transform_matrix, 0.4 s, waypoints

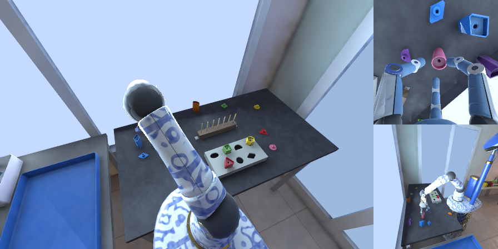R 569 25 109, -1 0 -100, 99 -13 -1, 50, tips 0 -33 147, 29 16 146, -29 17 147. Base. Camera 10 116 802, 59 -30 -75, -45 -89 0
matrix: 0.133 0.991 -0.011 0.569 0.991 -0.133 0.000 0.025 -0.001 -0.011 -1.000 0.109; gripper: 0.050; thumb: 0.000 -0.033 0.147; index: 0.029 0.016 0.146; middle: -0.029 0.017 0.147
base: 0.000 0.000 0.000

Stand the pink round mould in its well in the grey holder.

matrix: 0.131 0.991 0.000 0.575 0.991 -0.131 0.003 0.029 0.003 0.000 -1.000 0.105; index: 0.028 0.017 0.147; middle: -0.028 0.016 0.146
